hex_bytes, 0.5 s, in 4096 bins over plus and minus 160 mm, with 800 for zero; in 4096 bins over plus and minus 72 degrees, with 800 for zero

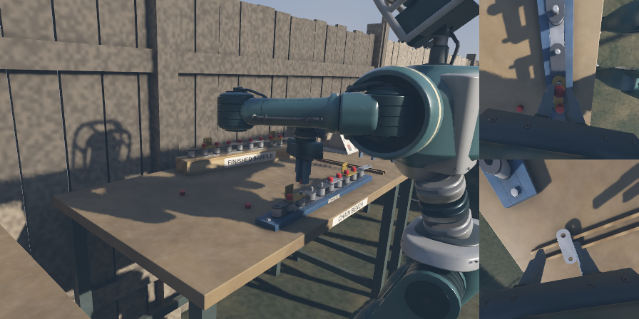R 571 345 1469, 1 100 -1, -63 1 78, 50. L 201 314 1002, 1 100 1, 53 0 -84, 18. Base. Camera 417, 1 25 97, 100 -3 0

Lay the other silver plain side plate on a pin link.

70C84B8638007FB7A98BB800800800800800800FFF800800800
